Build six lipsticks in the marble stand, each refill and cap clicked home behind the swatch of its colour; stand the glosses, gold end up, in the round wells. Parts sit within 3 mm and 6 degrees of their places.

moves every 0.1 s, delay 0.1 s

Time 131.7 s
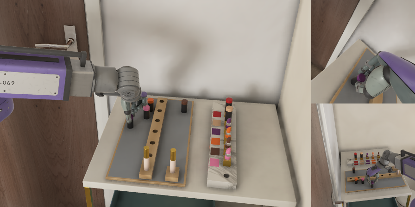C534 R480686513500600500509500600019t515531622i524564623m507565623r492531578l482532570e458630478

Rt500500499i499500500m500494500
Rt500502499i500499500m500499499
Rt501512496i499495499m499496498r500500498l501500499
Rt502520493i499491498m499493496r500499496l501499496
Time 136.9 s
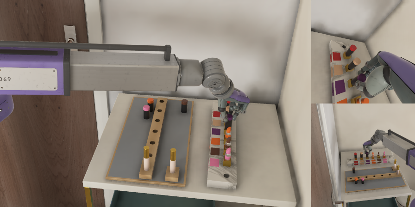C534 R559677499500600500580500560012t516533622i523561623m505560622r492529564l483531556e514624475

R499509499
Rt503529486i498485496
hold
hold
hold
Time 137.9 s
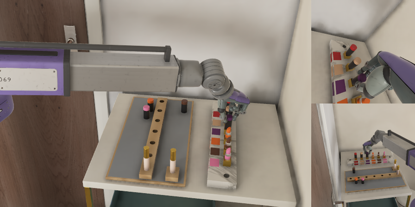C534 R559677499500600500580500560015t516531622i524562623m505562622r492529565l483531556e514624475

R499494499t500500499i500502500m500501500r501500500l500500501
R499486500t500496500i500506500m500505500r500500501
R496477501t500492500i499509500m500510500r499501507l500500506
R482477510t500493500i499506500m501508500r499501506l500500509
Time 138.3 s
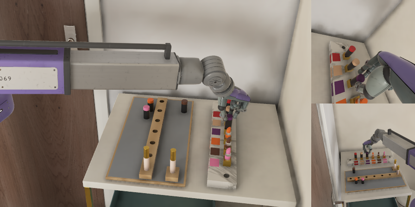C534 R559675499500600500580500560019t515530621i524564623m505564622r492529565l483531557e514622475

R466482520t500497500m501504500l499500510
R454488527m501499500r500501503l499501505
R450492529r500501503l500502504
R448495531r500501503l500501502
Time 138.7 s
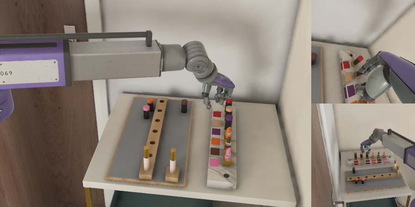C534 R545667508500600500580500560031t515525622i523570623m506571622r492530573l482531566e503616481

R448497531r500501503l500501502
R448499531r500501503l500500502
R449502531
R449505531l501500503
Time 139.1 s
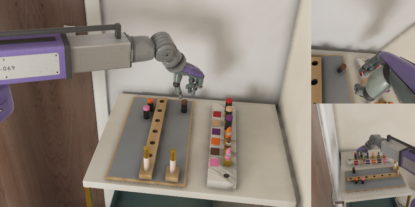C534 R524667521501600500580500560030t515525622i523570623m506570622r492531577l482532568e482615492

R450509530
R452514528
R458519525l500500501
R469523518
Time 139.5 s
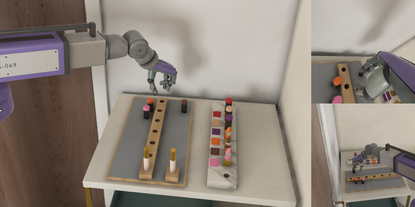C534 R506671533501600500580500560030t515525622i523570623m506570622r492532578l482532570e463618502

R481522511
R492514504
R497504501
hold
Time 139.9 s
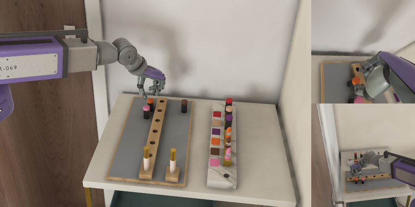C534 R497679538500600500580500560030t515525622i523570623m506570622r492532578l482532570e455625506

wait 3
R500500499
hold
hold
R500499499
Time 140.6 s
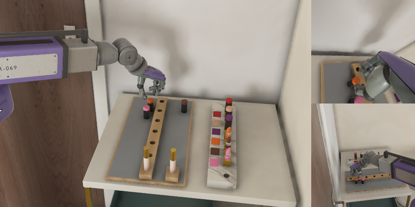C534 R497679538500600500580500560030t515525622i523570623m506570622r492532578l482532570e455625506

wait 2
R500507499t500503500i500497500m500498500
R500514499t500504500i500496500m500496500
R500515499i500496500
R499512499t500504500i500495500m500496500
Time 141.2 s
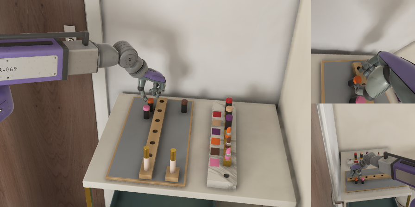C534 R497681538500600500580500560028t515526622i523569623m506569622r492532578l482532570e456627506

Rt499503500i500495500m500496500
Rt499503500i500495499m500496500
Rt500504500i500495499m500496500
Rt500499500i501500500m500496500
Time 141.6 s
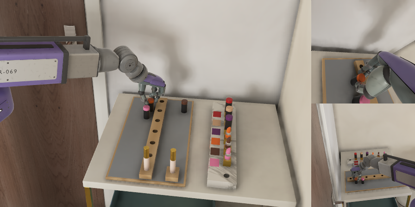C534 R497686538500600500580500560018t515530622i524563623m506563622r492532578l482532570e456630506

Ri500502500m500496500
Rt501505499i499500500m500499500
Rt502516495i499495499m500496498r500499496l501500497
Ri499494499l502499496
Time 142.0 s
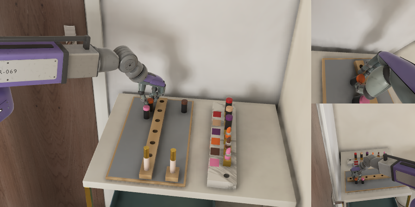C534 R497686538500600500580500560018t515529622i524563623m506560623r492532578l482532570e456630506

Rt501512496m500495497r500499496
R500493499t500512496i499493498m499492496r500499496l502499496
R500482499t501514495i499492498m499491496r500499496l501499496
R505469495r500499496
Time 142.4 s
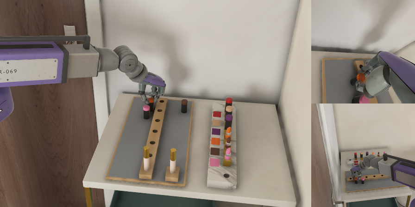C534 R497685538500600500580500560014t515533621i524563623m506562622r492531574l483531566e456629506

R514461487m500492497r500499496l501499496
R526460477r500499496l501500496
R537466468t501517494i498491498m500491497r500499496
R544474462t501519492i498490497m499490495r500499496
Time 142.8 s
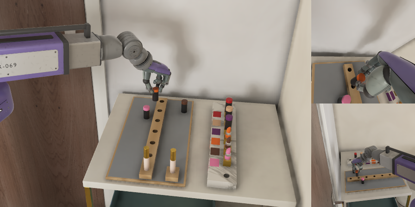C534 R501672535500600500580500560014t515533621i524562623m506561622r492530570l483530562e461618502

R548481459t502521491i498489497m499489495r500499496l500501498
R549489458r500500496
R550494457
R549498457r499500497l500500499
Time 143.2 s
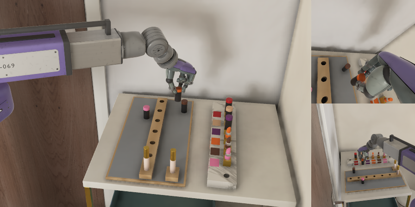C534 R522662517500600500580500561013t515533621i524562623m506561622r492528566l483531558e479611489

R550500456
R549501457
R546502460
R540504465
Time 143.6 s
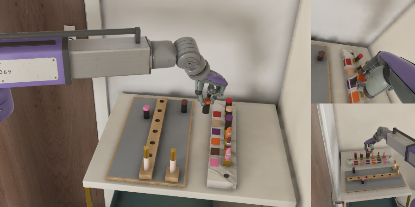C534 R541662501499600500580500561013t515533621i524562623m506561622r492528564l483531556e499611474

R531506472
R519504482
R508501492
hold
